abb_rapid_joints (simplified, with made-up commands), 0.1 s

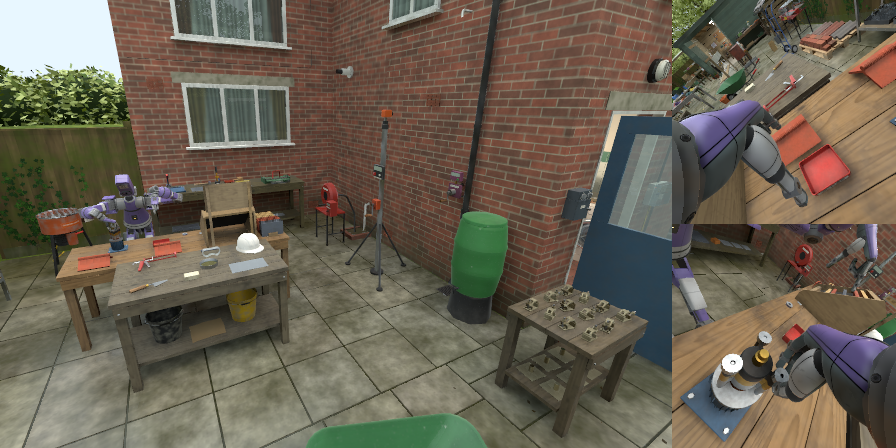R joints 126 35 -81 68 124 -88 -70, 563 -115 977, 1 1 -100, -29 96 1, 20, tips 15 29 124, 24 64 125, 6 63 125, -10 43 56. L joints 135 64 -67 114 81 -96 48, 499 253 1098, 0 0 -100, -100 0 0, 72, tips 15 12 123, 15 -106 124, 6 -44 74, -10 -40 66. Torso joints 334. Base. Camera 4046 598 2097, -86 39 -34, 41 91 1
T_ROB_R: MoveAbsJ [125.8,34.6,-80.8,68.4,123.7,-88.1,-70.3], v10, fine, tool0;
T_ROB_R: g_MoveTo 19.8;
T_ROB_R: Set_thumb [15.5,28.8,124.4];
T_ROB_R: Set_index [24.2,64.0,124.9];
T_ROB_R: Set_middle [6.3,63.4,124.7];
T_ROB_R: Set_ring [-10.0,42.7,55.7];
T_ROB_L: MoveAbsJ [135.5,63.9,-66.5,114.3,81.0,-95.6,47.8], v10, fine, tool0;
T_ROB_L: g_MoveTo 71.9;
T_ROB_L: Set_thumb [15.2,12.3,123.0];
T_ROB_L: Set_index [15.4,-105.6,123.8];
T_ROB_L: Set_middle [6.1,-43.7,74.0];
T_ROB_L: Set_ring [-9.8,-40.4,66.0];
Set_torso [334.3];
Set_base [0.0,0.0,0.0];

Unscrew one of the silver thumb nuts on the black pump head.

T_ROB_R: MoveAbsJ [127.0,38.2,-83.2,74.7,122.6,-81.1,-60.4], v300, fine, tool0;
T_ROB_R: g_MoveTo 21.8;
T_ROB_R: Set_thumb [14.2,29.0,124.0];
T_ROB_R: Set_index [24.1,64.8,124.8];
T_ROB_R: Set_middle [6.3,65.9,124.7];
T_ROB_R: Set_ring [-9.9,42.7,55.6];
T_ROB_L: MoveAbsJ [135.4,63.9,-66.5,114.6,81.0,-95.5,48.0], v20, fine, tool0;
T_ROB_L: Set_thumb [15.1,12.0,123.1];
T_ROB_L: Set_index [15.7,-105.7,124.2];
T_ROB_L: Set_middle [6.1,-43.7,73.9];
T_ROB_L: Set_ring [-9.8,-40.4,65.9];
Set_torso [335.4];
